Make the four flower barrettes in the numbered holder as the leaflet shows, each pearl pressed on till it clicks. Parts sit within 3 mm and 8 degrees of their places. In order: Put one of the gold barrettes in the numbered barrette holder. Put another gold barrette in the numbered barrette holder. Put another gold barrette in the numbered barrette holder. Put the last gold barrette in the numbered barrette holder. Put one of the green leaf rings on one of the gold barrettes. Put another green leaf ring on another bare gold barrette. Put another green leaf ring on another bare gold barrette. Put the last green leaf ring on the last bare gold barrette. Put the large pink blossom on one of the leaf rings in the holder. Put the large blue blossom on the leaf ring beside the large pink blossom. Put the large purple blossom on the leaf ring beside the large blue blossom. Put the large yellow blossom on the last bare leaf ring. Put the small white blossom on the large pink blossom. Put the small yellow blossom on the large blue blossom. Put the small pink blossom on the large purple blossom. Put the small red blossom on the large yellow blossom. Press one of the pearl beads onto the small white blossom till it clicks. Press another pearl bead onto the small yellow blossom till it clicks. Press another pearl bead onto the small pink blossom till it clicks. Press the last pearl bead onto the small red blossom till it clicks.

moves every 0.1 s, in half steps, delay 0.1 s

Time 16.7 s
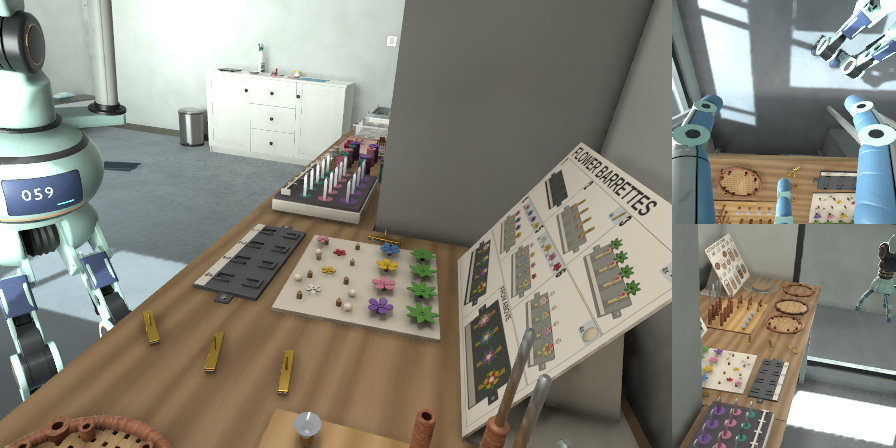C524 R359538372500600501567499574142t500418647i571541647m429541647e347426443

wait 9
Rt500501500i499500500m501500500
R501500502500508500500t500512500i490494500m510494500
R501500504500516500500
R500500508500530500500t500511499i491495499m509495499
R499500513500546500500t500507499i491495499m509495499
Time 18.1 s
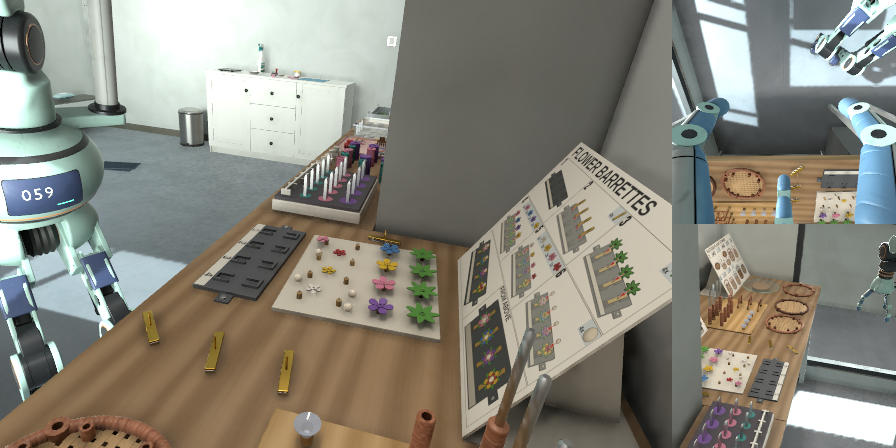C524 R359538372500600501571499570129t500428647i563536647m437536647e347426443

R501500516500560500500t500506500i490495500m510495500
R501500518500570500500t500505500i490494500m510494500
R503500516498564501500t500506500i489494500m511494500
R502500514498554501500t500507500i490494500m510494500
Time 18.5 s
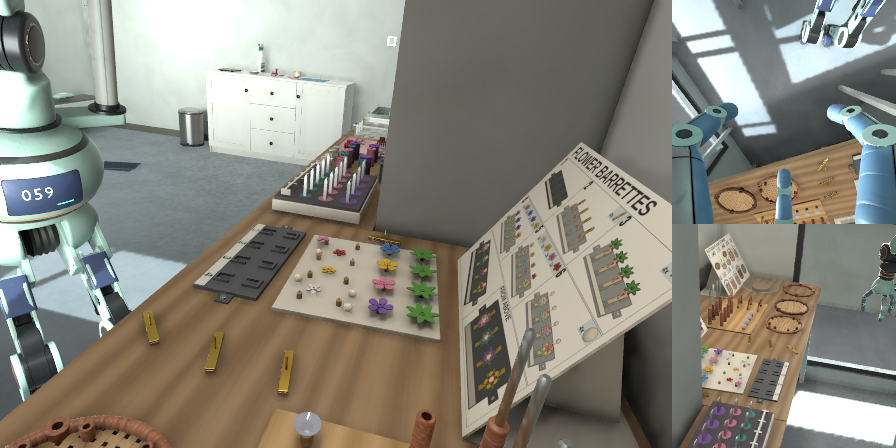C524 R359538376500600501594500534107t500436647i552530647m448530647e347425446

R501500510500538500500t500508500i490494500m510494500
R499500504500522500500t500508500i490494496m510494496
R501500502500510500500t500508500i490494493m510494493
Rt500509500i489494488m511494488
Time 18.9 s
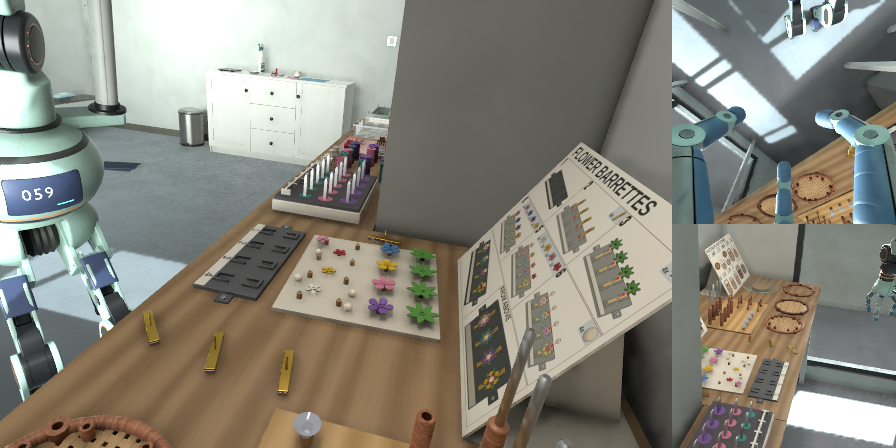C524 R360538378500600500600500505082t500445647i540523646m460523646e346425447

Rt500510499i489494489m511494489
Rt500512494i490494493m510494493
Rt500512490i491494497m509494497
Rt500512488i490494499m510494499
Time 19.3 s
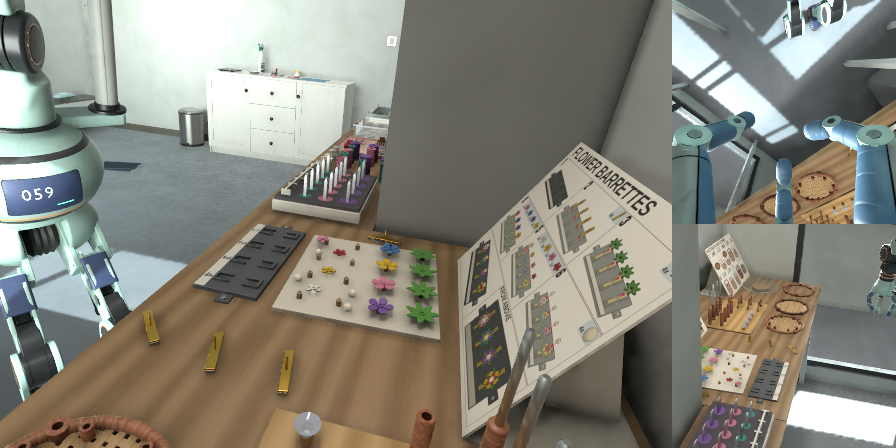C524 R360538378500600500600500504053t500457645i526515633m474515633e346425448

Rt500511492i493496500m507496500
Rt500509496 B501500502
Rt500507498i496498500m504498500 B509498510
Rt500505499 B521496523
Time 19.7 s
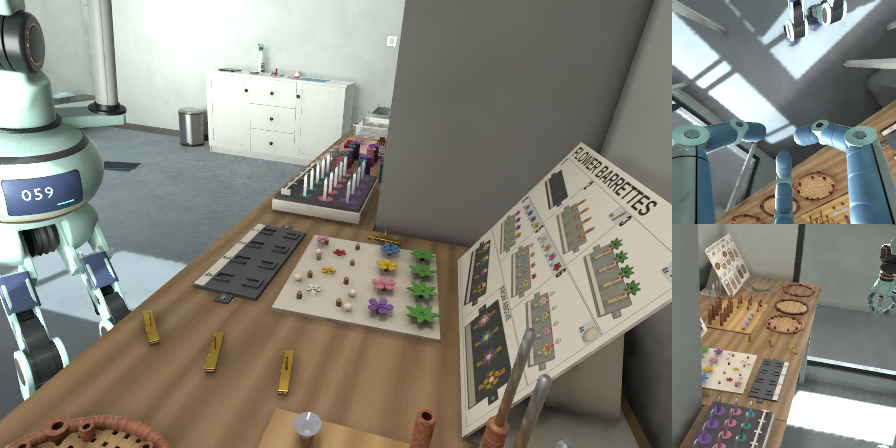C524 R360538378500600500600500504030t500472633i517510633m483510633e347425448

Rt500504500 B534494538
R504504493502500499500t500507500 B546493551
R503502497 B554493560
Rt500502500 B559492566
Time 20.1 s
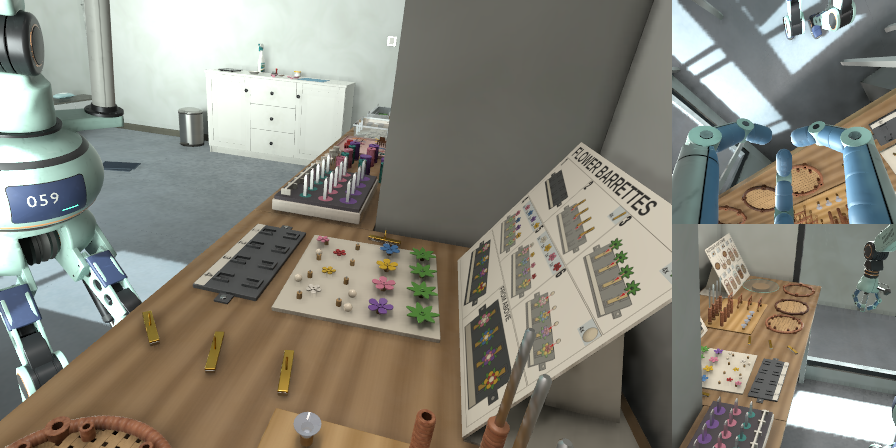C524 R378538370500600500599500514022t500478633i515509633m485509633e358425438

Rt500502498i496498497m504498497 B562492570
Rt500502500i501500500m499500500 B562492569
Rt500502500i501500500m499500500 B559492566
B551493558
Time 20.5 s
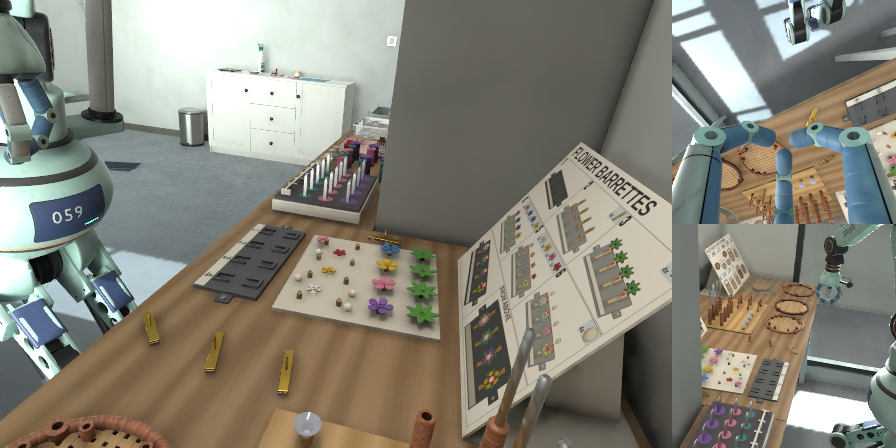C524 R416538361500600500594500534016t500482632i513508631m487508631e382425423

B543494549
B531495536
B518497521
R494498502
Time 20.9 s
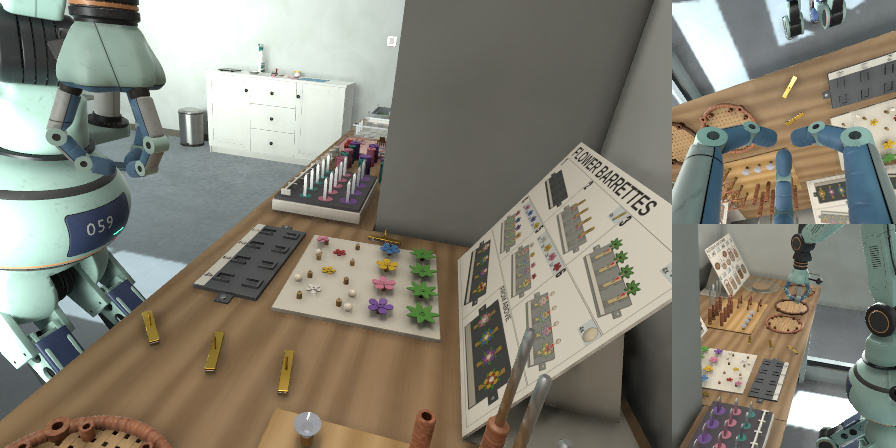C524 R445538359500600500588500548018t500483632i515508632m485508632e402425416

hold
hold
hold
hold
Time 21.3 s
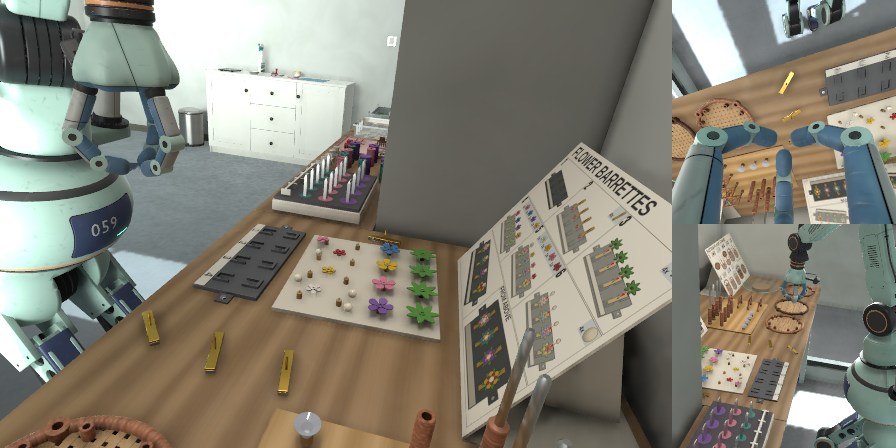C524 R447538360500600500587500549018t500483632i515508632m485508632e403425416

hold
hold
R499510502
R497524503
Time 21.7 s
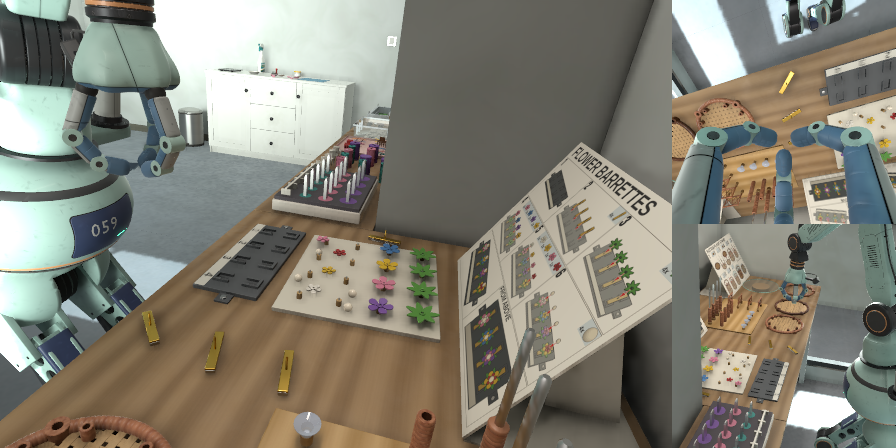C524 R447538360500600500587500549018t500483632i515508632m485508632e403425416

R495546506
R493568506
R491590511500498500500
R489602512
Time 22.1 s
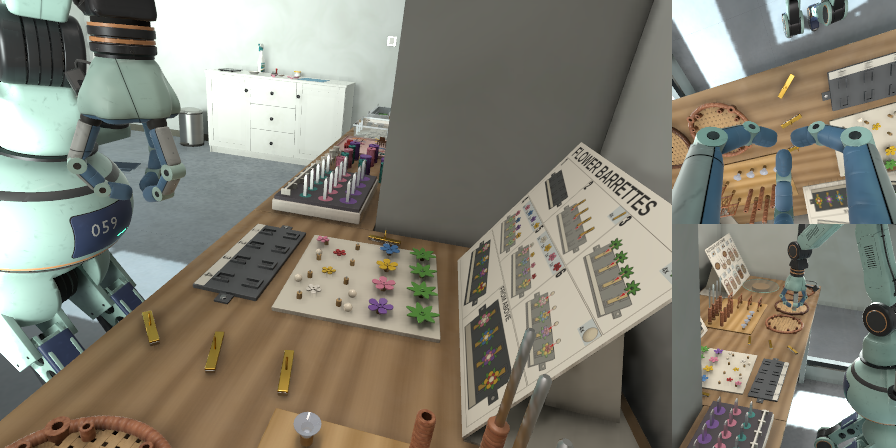C524 R446548361500600501587500549018t500483632i515508632m485508632e406427412

R487608512
R487608514
R491596511498498499500
R494578508
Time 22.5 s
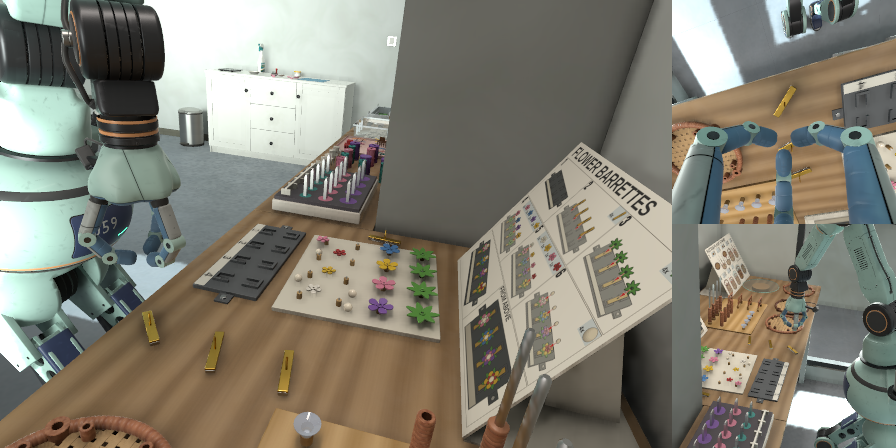C524 R443571364500600501587500550018t500483632i515508632m485508632e416434401

R495554506
R497532503500500500500
R498516501
R500508500
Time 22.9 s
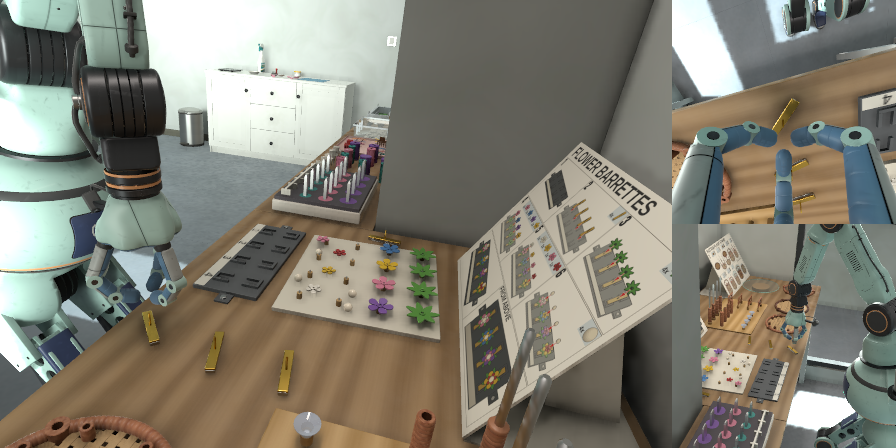C524 R442583365500600500586500551018t500483632i515508632m485508632e422441395

hold
hold
hold
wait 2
R498508499
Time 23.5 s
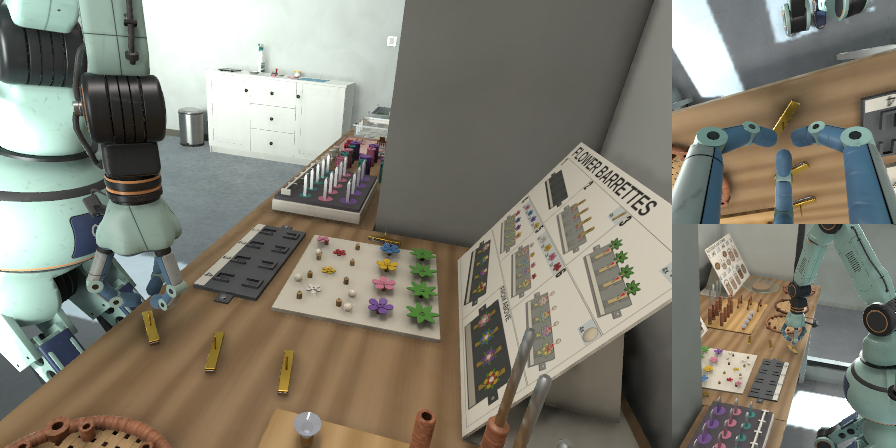C524 R442584365500600500586500551018t500483632i515508632m485508632e423442394

R498516499
R499524498
R499528498500502500500
R500526500
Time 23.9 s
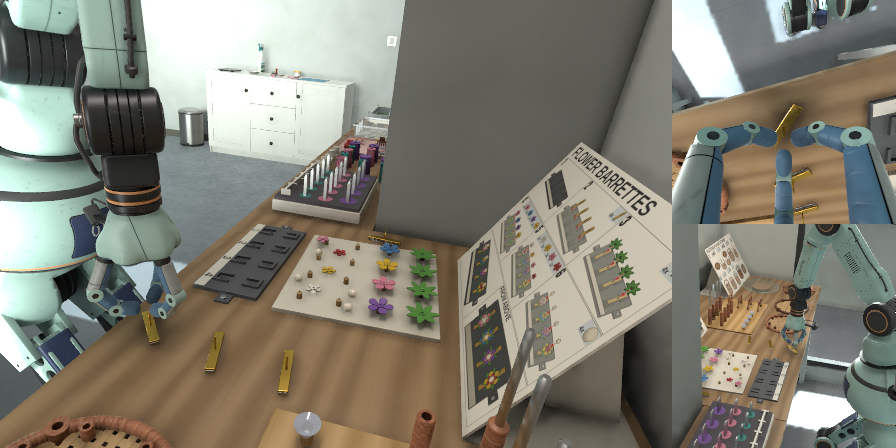C524 R442588365500600500586500551018t500483632i515508632m485508632e424444392

R500520500
R500512500
hold
hold
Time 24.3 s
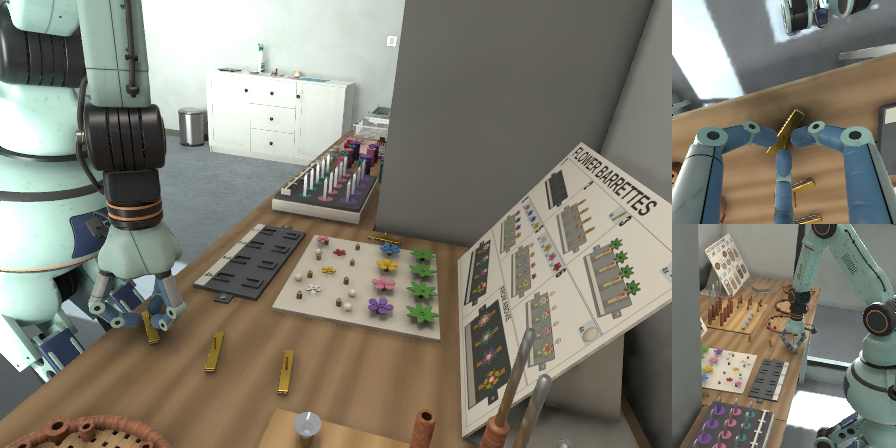C524 R442592365500600500587500550018t500483632i515508632m485508632e427447390

Rt500505500i496498500m504498500
hold
Rm504498500
Rt500504500i496498500m504498500
Rt500504500i496498500m504498500
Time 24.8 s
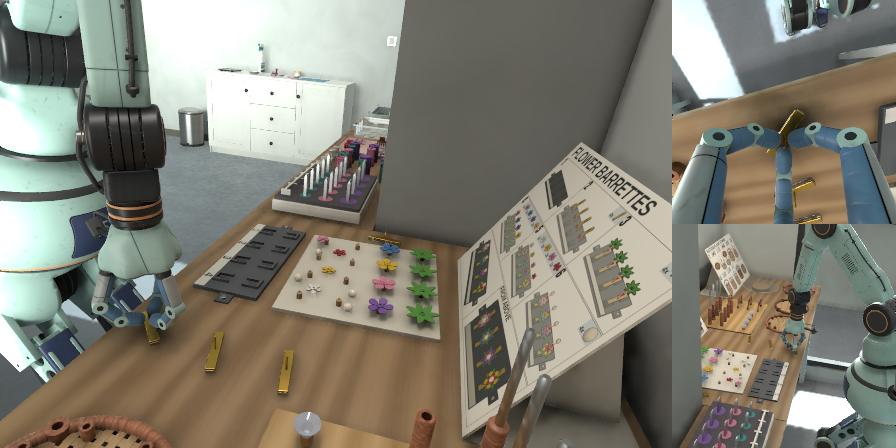C524 R442592365500600500587500550010t500488632i512506632m488506632e427447390

Rt500504500i496498500m504498500
Rt500504500i496498500m504498500
Rt500504500i496498500m504498500
Rt500500499i499500500m501500500
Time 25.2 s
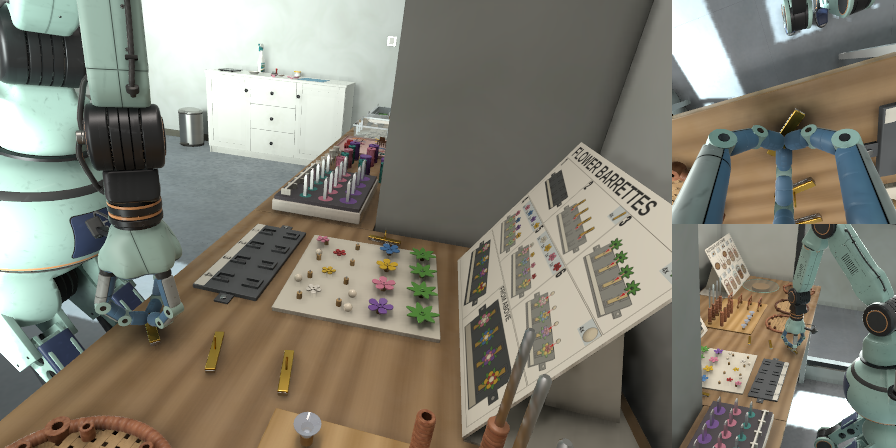C524 R442592365500600500587500550001t500492632i508505633m492504633e427447390

Rt500504496i493496494m507496494
Rt500509492i487492488m513492488
Rt500512491i484490484m516490484
Rm516492486
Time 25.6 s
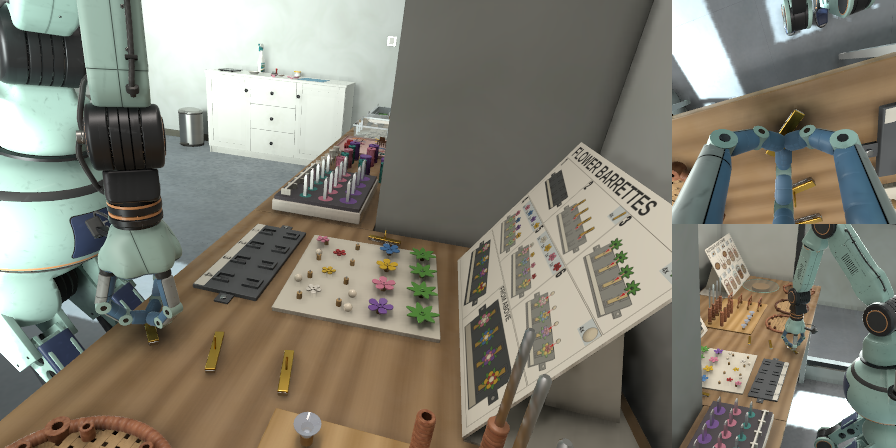C524 R442592365500600500587500550000t500493631i507504632m493503632e427447390

Ri484491486m517492486
Rt500511492
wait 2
R500486500
R501472502
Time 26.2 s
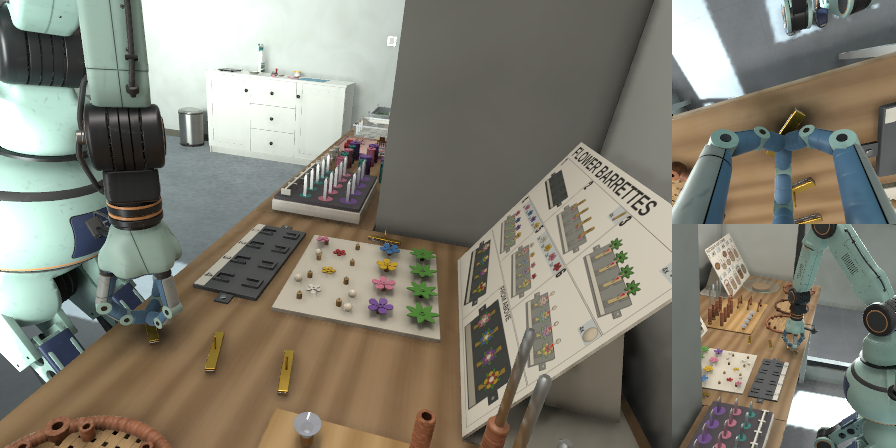C524 R442592365500600500587500550000t500494631i507503632m493503632e427447390

R502456506
R510444512500498500500
R529450535500488500500
R549466561500478500500
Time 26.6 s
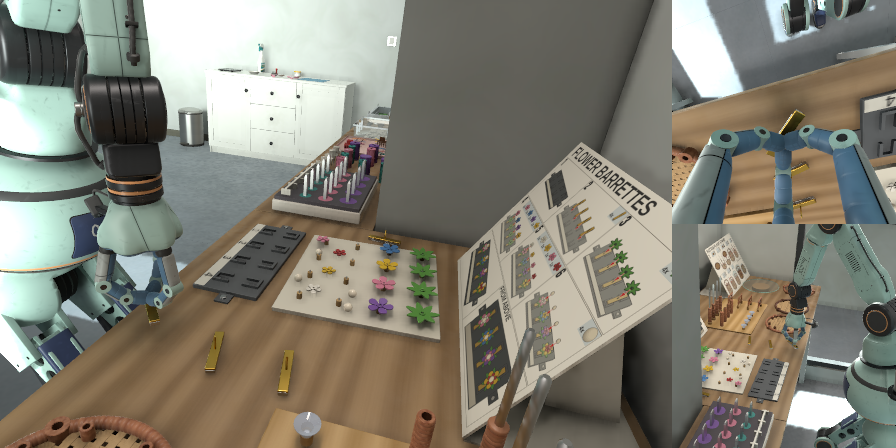C524 R443583366500600500586500551000t500494631i507503632m493503632e422441396

R563478582500472500500
R569486595502468499500
R565492602502468499500i483491485m517493485
R562494607502468499500
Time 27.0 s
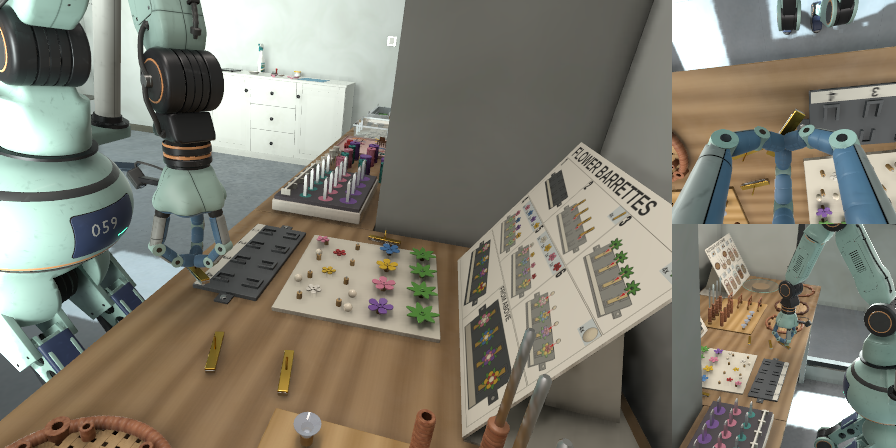C524 R455577382500600499575500567000t500494631i507503632m493503632e424437407

R557496610502466499500
R552500614502466499500
R544504616502468499500
R538506618502468499500
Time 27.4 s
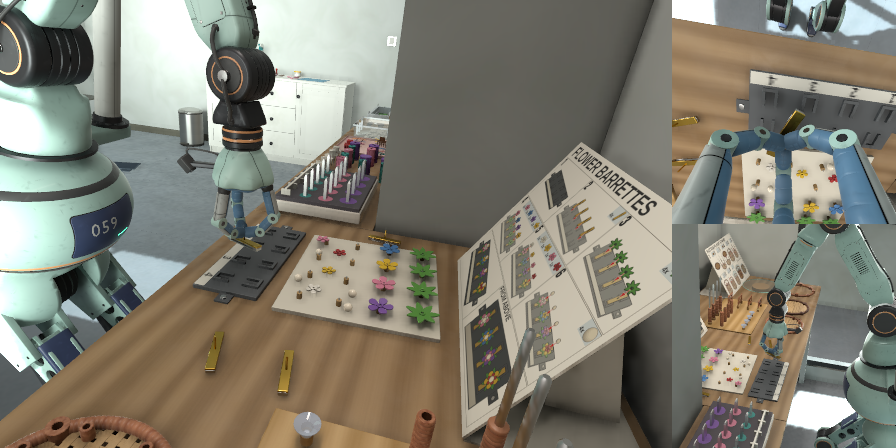C524 R467576406500600499556501583000t500494631i507503632m493503632e429436419

R531510620502466499500
R524516618502466499500
R517526601502472499500
R513536580502478499500
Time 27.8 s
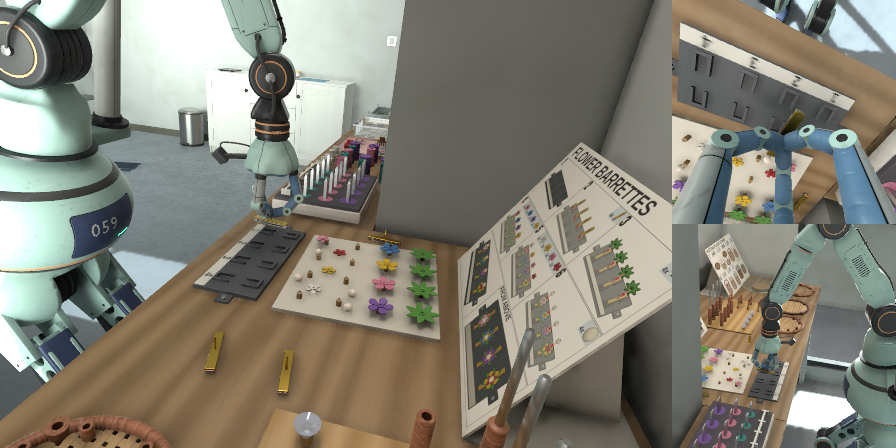C524 R474578431500600499534501594000t500494631i507503632m493503632e434439430

R508536548
R503528524502496499500
R500516508
R499508502502500499500
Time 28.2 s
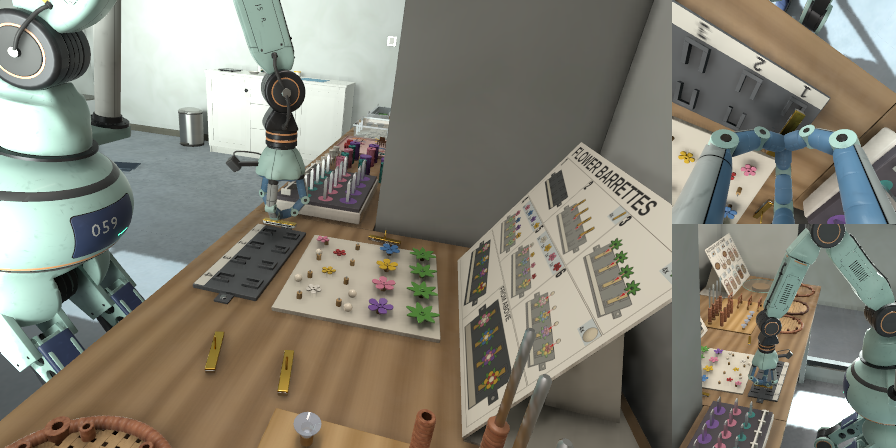C524 R476585443500600499524501597000t500494631i507503632m493503632e440444436

R500504500
hold
hold
hold
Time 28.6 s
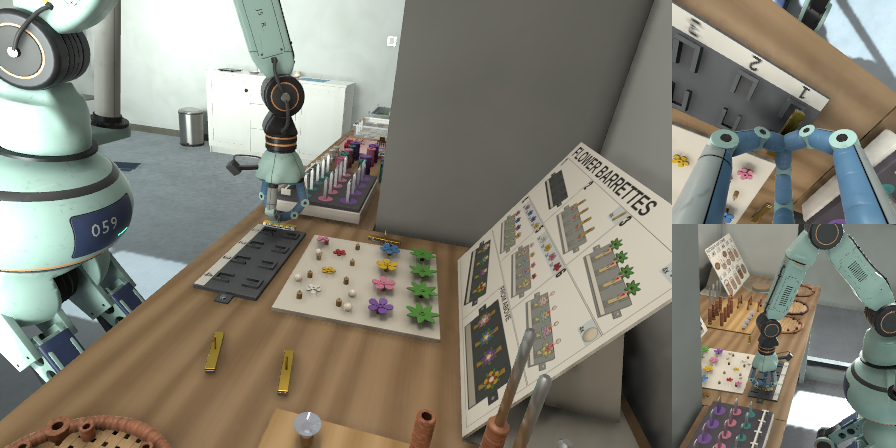C524 R476586443500600500524500597000t500494631i507503632m493503632e441444436

hold
R499506496500498500500t500510493i483491484m518494485
R500514494
R501514496500498500500
R502510499
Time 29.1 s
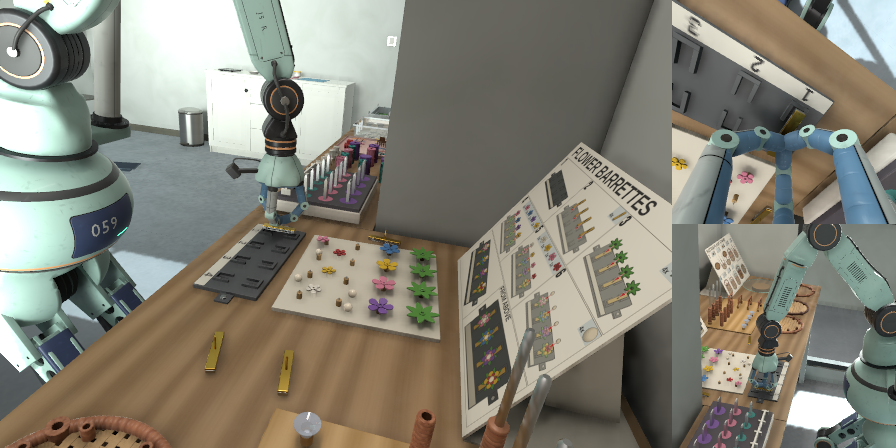C524 R476588442500600500523500597000t500494631i507504632m494503632e442445436

R500508500
R500508500
hold
hold
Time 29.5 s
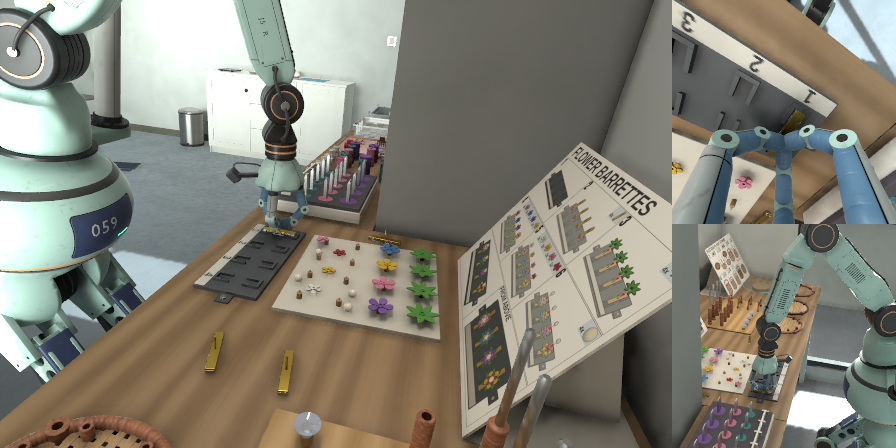C524 R476590442500600500523500597000t500494631i507504632m494503632e443447436

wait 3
Rt500505496i490495492m510497493
Rt500499500i499500500m501500500
Rt500498500i502501500m498501500
Rt500496500i504502500m496502500
Rt500493500i506503500m494504500
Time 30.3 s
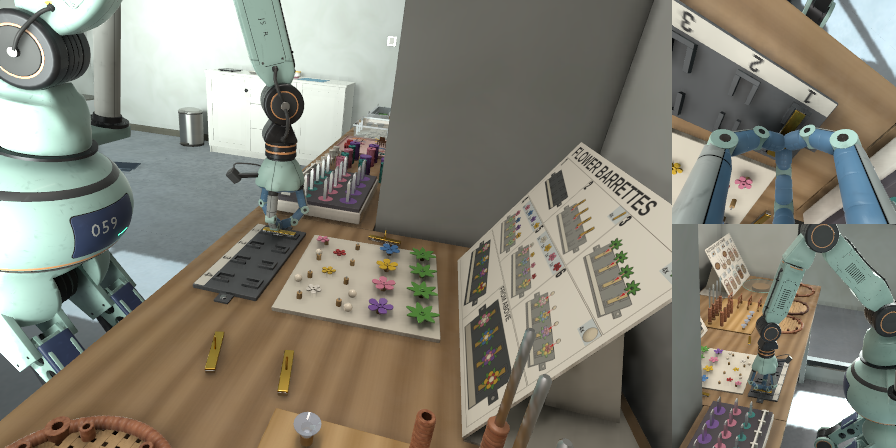C524 R476590442500600500523500597000t500493632i507504633m493504633e443447436

Rt500493500i506503500m494504500
Rt500495501i503502500m497502500
hold
hold
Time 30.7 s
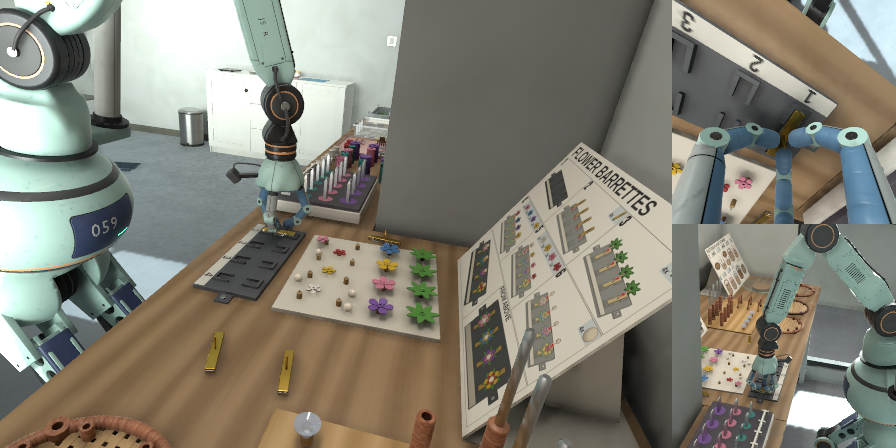C524 R476590442500600500523500597014t500485632i513507632m487507632e443447436

hold
R500488500
R502474499
R516456499502502499500
R538450502506502498500t500498500i502501500m498501500
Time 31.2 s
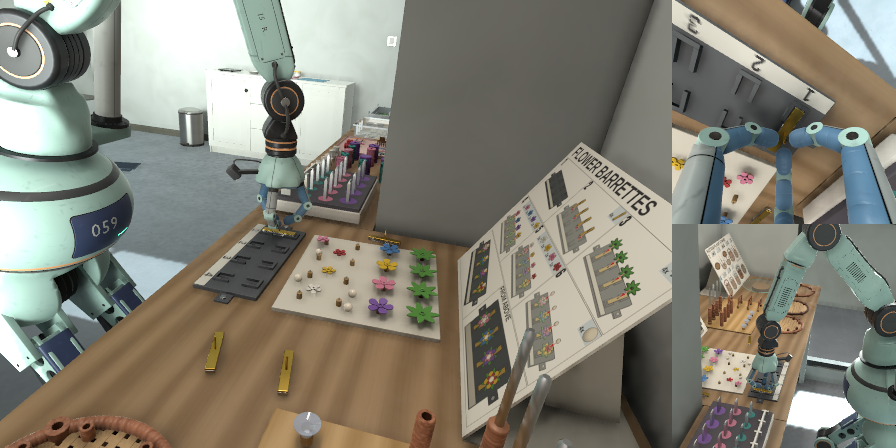C524 R476587442500600500523500597014t500485633i513507632m487507632e441445436

R573466502510504499500
R604488501514506498500
R621500502516506497500
R621500502515506496500
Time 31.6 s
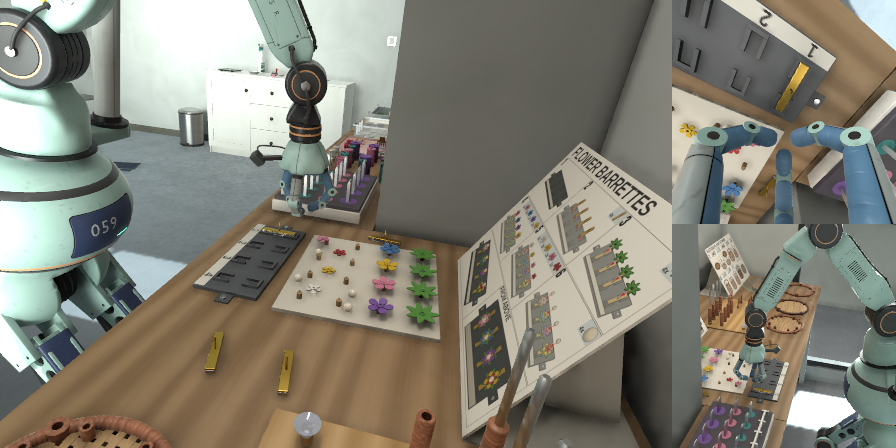C524 R491580443501600507526493596018t500483633i515508632m486508632e442445433

R622500504513506496500
R618500503510504497500
R606504505
R587510506
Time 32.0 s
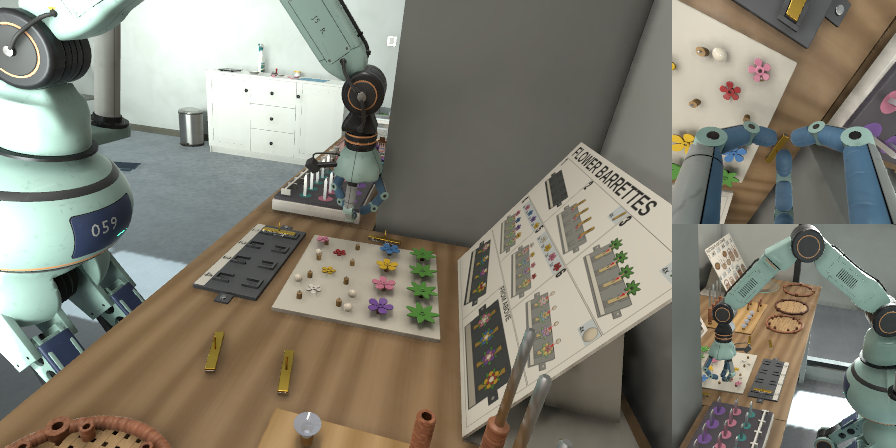C524 R517580444503599516529484594018t500483633i515508632m485508632e453458432

R556516507
R531518506
R513512502
R504506501
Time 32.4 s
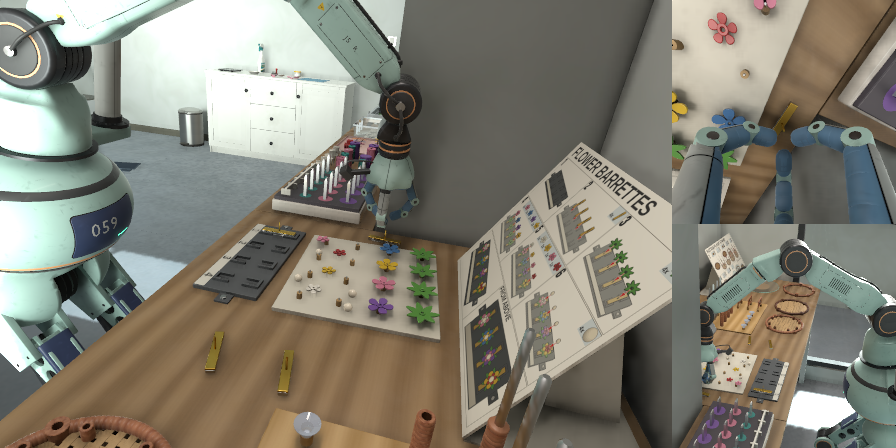C524 R531583445503599517529483594018t500483633i515508632m485508632e459469432

hold
hold
hold
hold
hold
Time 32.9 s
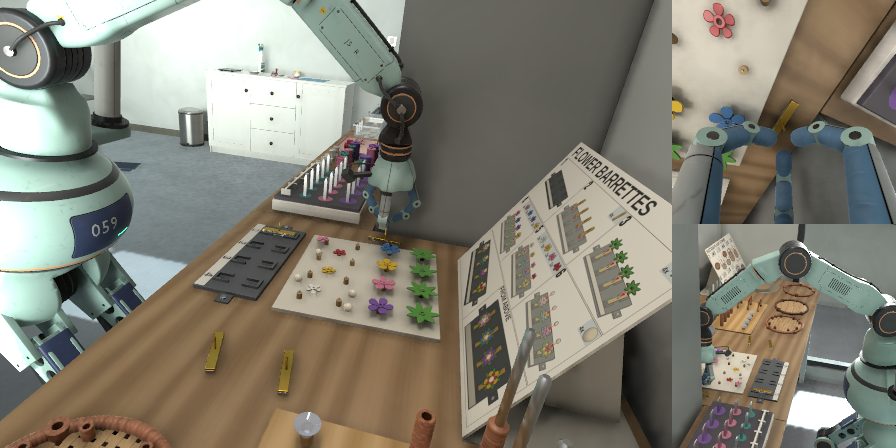C524 R532584445504599517529483594018t500483633i515508632m485508632e460469432

R501510502500502500500
R501520504
R502528506500502500500
R504530505500504500500
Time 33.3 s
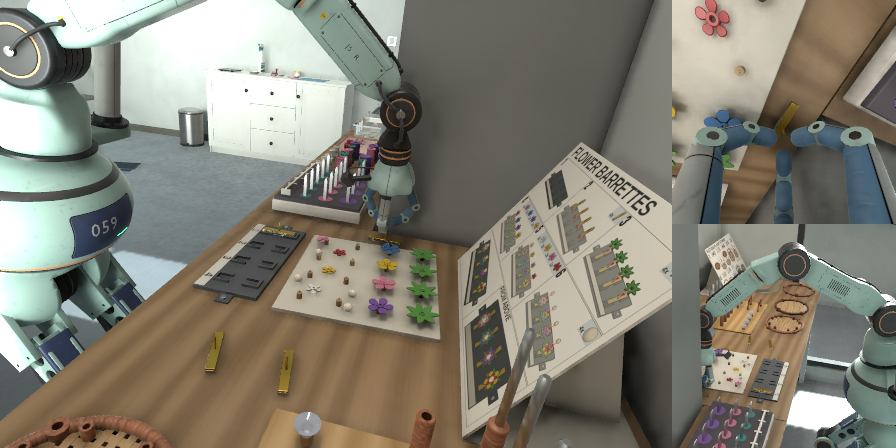C524 R532587446504599517530483594018t500483633i515508632m485508632e460471433

R502528506
R501522504
R501512502
hold
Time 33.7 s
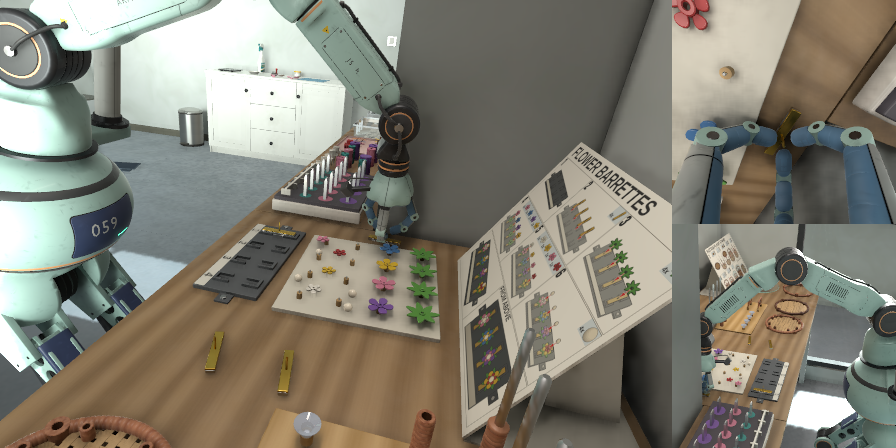C524 R532592447504599517532483593018t500483633i515508632m485508632e462475433

hold
Rt500506500i496498500m504498500
hold
Ri496498500
Rt500505500i496498500m504498500
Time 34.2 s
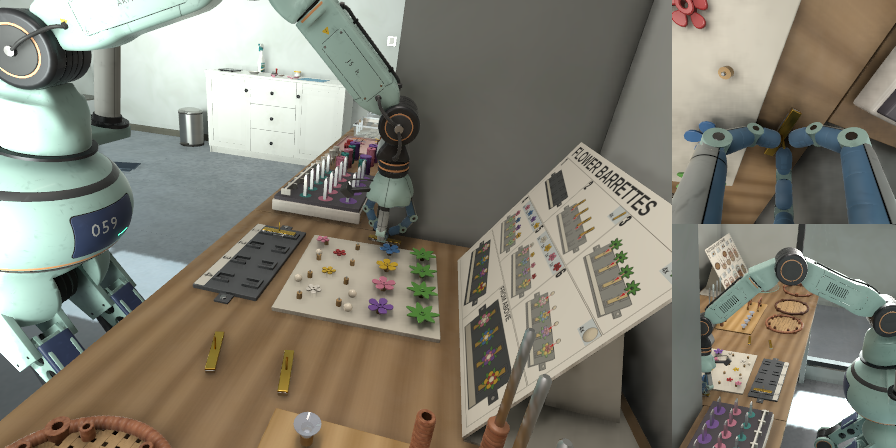C524 R532592447504599517532483593011t500488633i512507633m488507632e462475433

Rt500504500i496498500m504498500
Rt500505500i496497500m504498500
Rt500505500i496497500m504498500
Ri496497500m504497500
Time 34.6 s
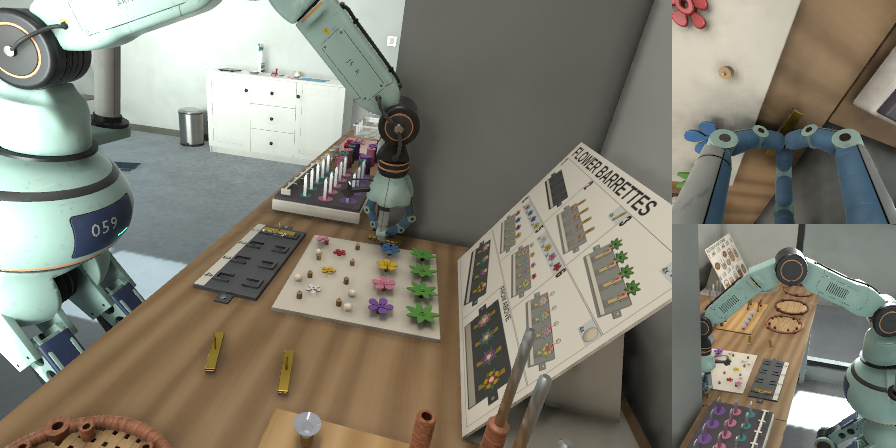C524 R532592447504599517532483593002t500493633i508505633m492505633e462475433

Rt500502498i496498497m503498497
Rt500507494i490495491m510494491
Rt500511489i484491484m515491484
Rt500512490i484491484m516491485
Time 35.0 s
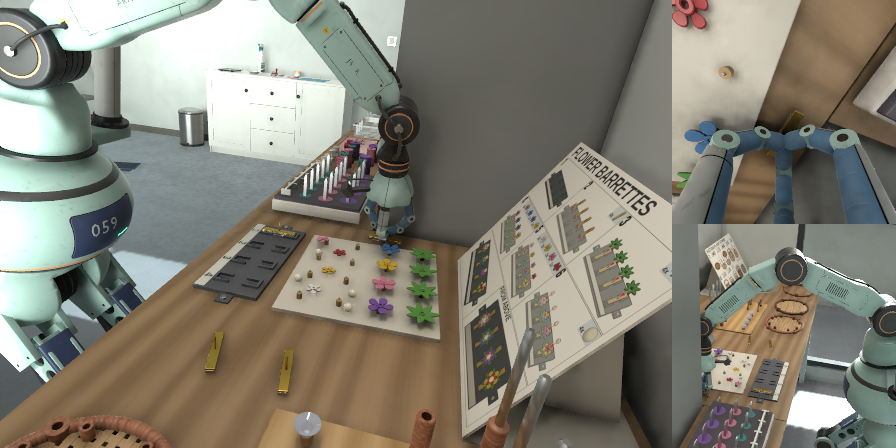C524 R532592447504599517532483593000t500495632i507504632m493504632e462475433

Rt500511491i484491485m515491486
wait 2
R499488498
R498472494
R493454490
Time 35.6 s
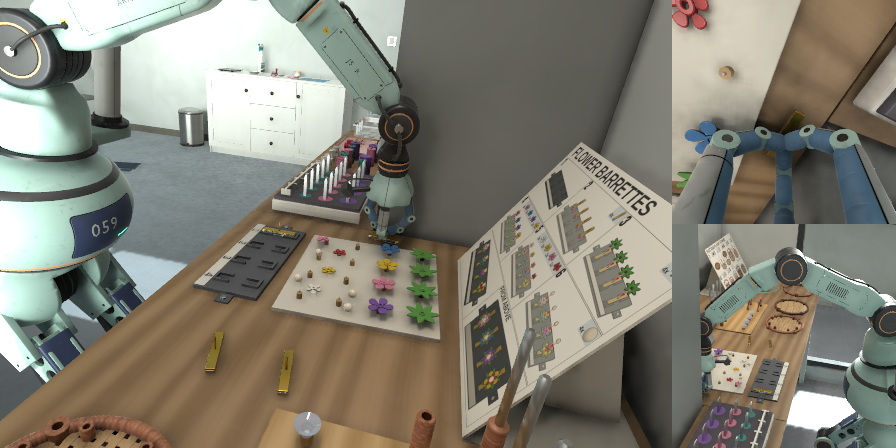C524 R532591447504599517532483593000t500495632i507504632m493504631e462474433

R482444487
R453456480500498500500
R421476473500496500500
R399490467501494502500
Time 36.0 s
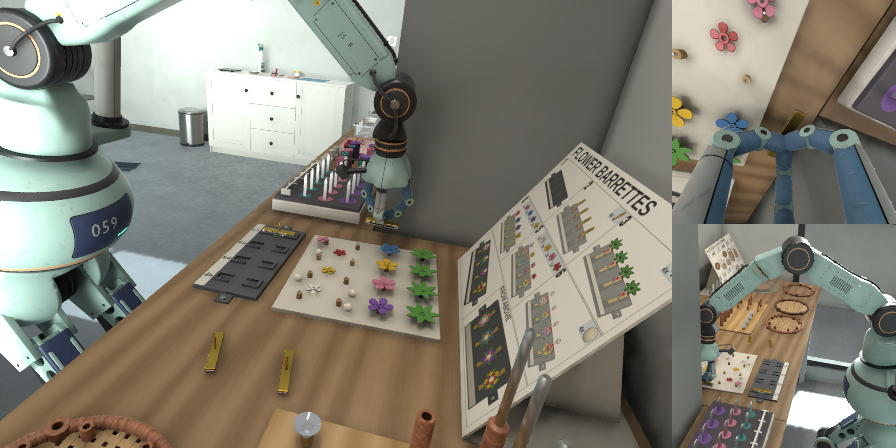C524 R527581444505599517531483593000t500495632i507504632m493504631e457464432

R386496464501494502500
R380500466501496502500
R382500466499496502500
R379500464499494502500
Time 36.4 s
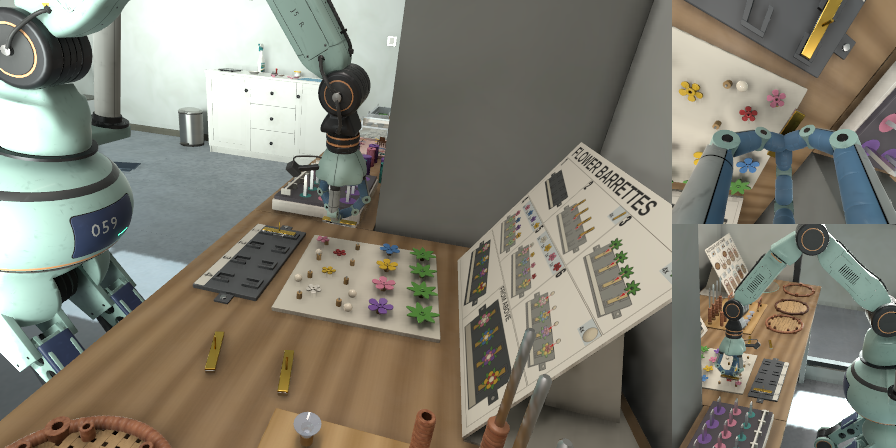C524 R503580436504598517528482594000t500495632i507504632m493504631e446450427

R381504464501494502500
R399518469501496502500
R421530477499496502500
R452534487
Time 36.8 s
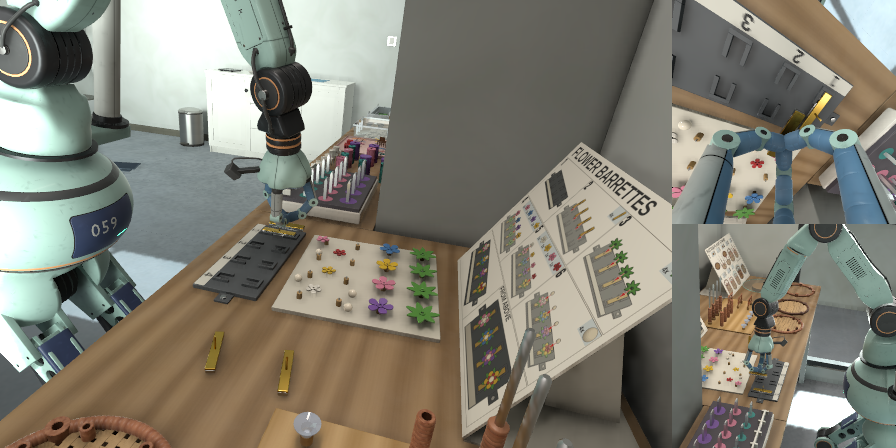C524 R479581429504598518524482595000t500495632i507504632m493504631e437442423

R477530492m516492486
R493520498
R498510501
hold
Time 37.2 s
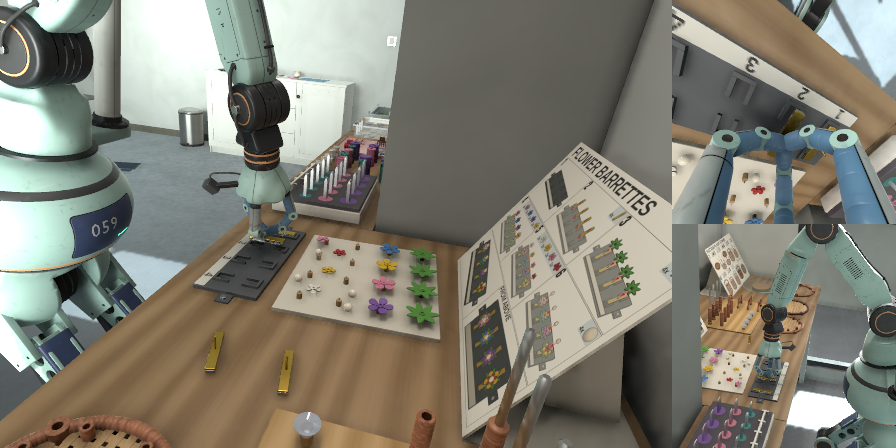C524 R472587427503598517524483596000t500495632i507504632m493504631e439444421

hold
hold
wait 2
R500500500496500499500
R500500500490500501500
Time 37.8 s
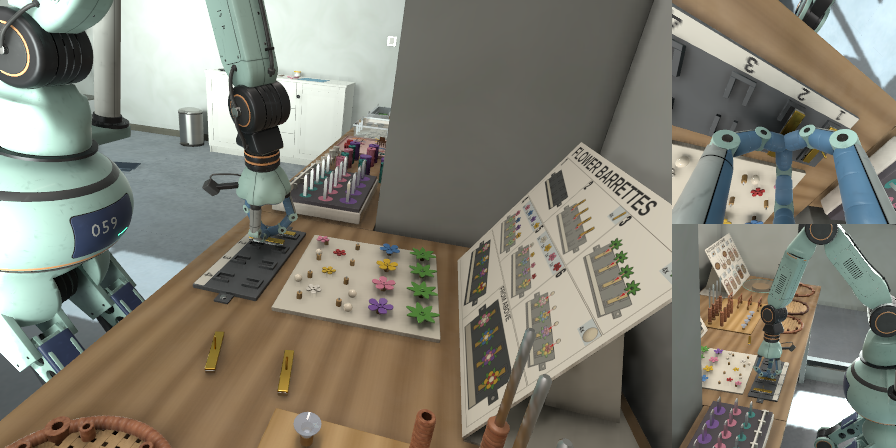C524 R472588427503599517524483596000t500495632i507504632m493504631e439444421

R500498500484502503500
R500498500480502504500
R500498500482500503500
R502500499488500501500
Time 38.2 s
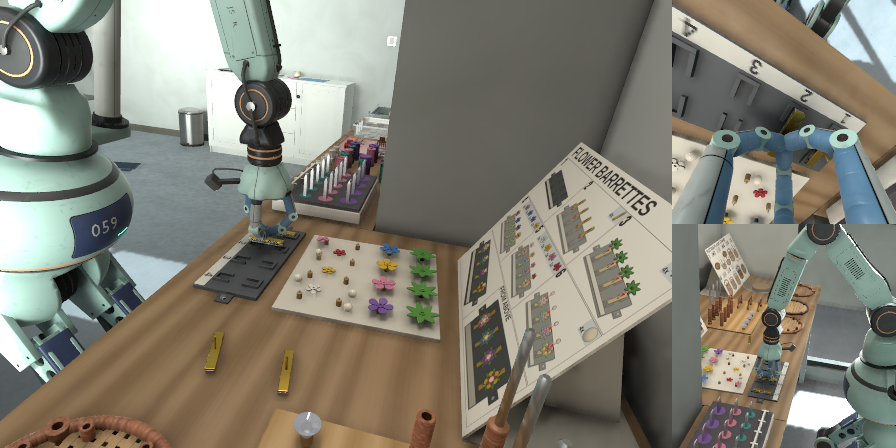C524 R472587427501600505524495597000t500495632i507504632m493504631e439444425

R500500500494502500500
R500500500
R500500500498500501500
hold
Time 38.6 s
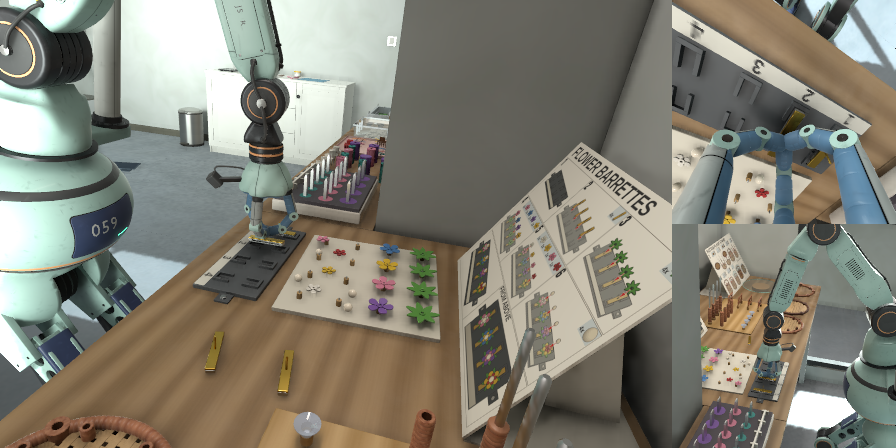C524 R472587426501600500525500597000t500495632i507504632m493504631e439443427

hold
hold
R502504501
R502508501500502500500
R502510501
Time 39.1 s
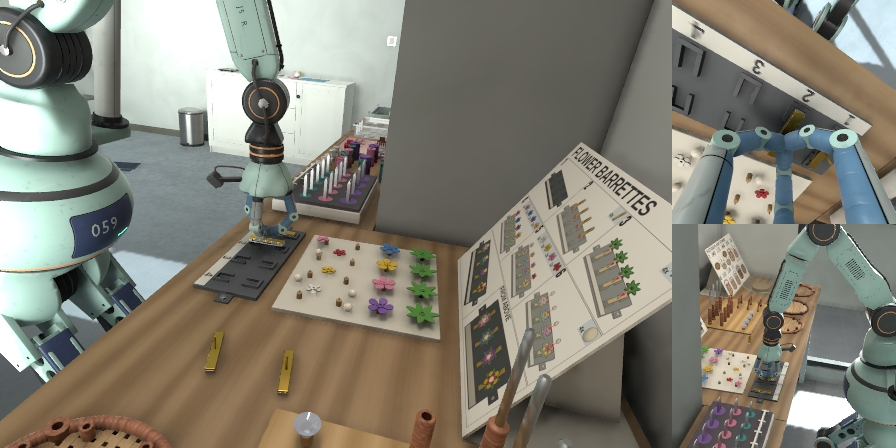C524 R472588427500600500525500597000t500495632i507504632m493504631e440444427

R500510500
R500508500
R500508500
hold
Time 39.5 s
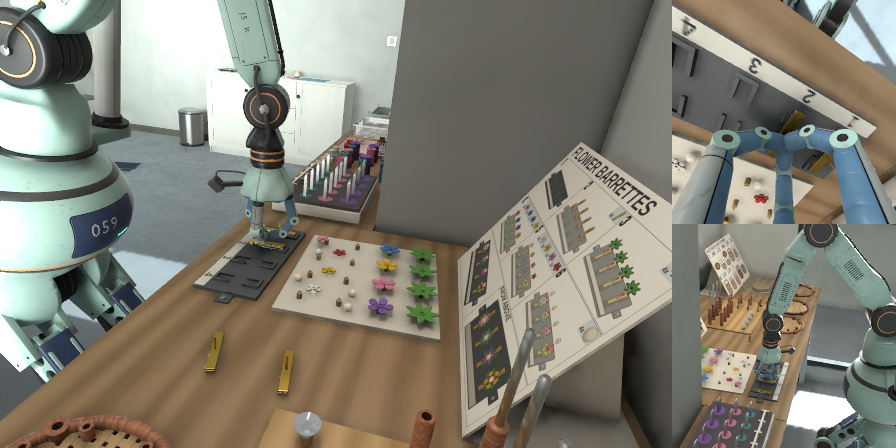C524 R472590427500600500526500597000t500495632i507504632m493504631e441445427

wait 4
Rt500505496i491495493m509496493
Rt500500499i499500500m501500500
Rt500498500i502501500m498501500
Rt500496500i504502500m496502500
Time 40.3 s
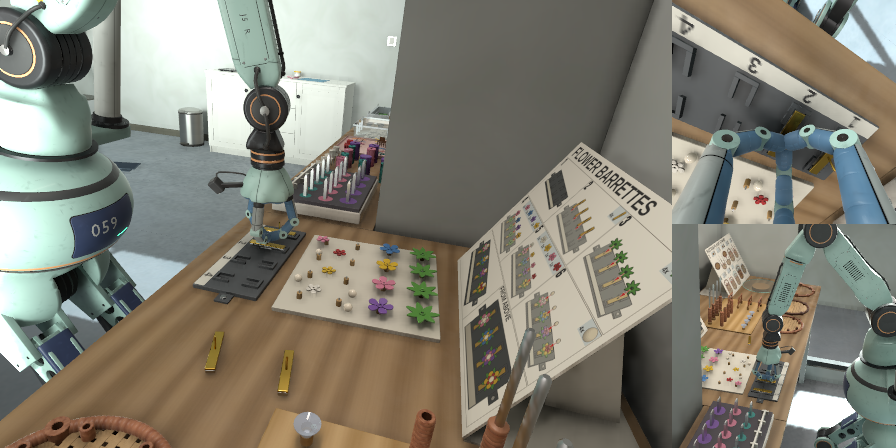C524 R472590427500600500526500597000t500495632i507504632m493504631e442446427

Rt500492500i506504500m494504500
Rt500491501i506504500m493504501
Rt500494501i503502500m497502501
hold
